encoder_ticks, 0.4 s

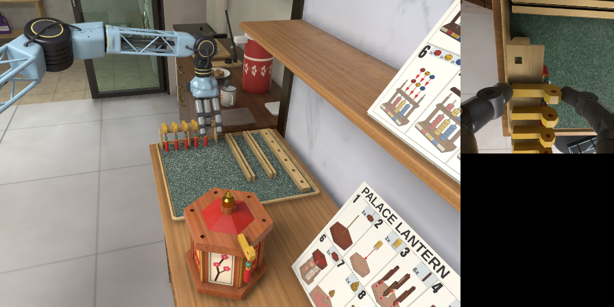R joints -33 75 -73 61 65 83 94, 916 57 907, -3 -5 -100, -47 -88 6, 57, tips 0 -42 176, 30 107 169, 0 38 177, -30 109 169. Torso joints 477. Base. Camera 174 -806 1533, 59 57 -57, 71 -70 3
1675,2906,1223,2747,2789,2988,3112,57,0,-42,176,30,107,169,0,38,177,-30,109,169,477,0,0,2048

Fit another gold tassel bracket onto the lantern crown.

1675,2892,1208,2743,2783,3009,3112,42,0,-11,167,30,98,174,0,-5,161,-30,106,172,477,0,0,2048
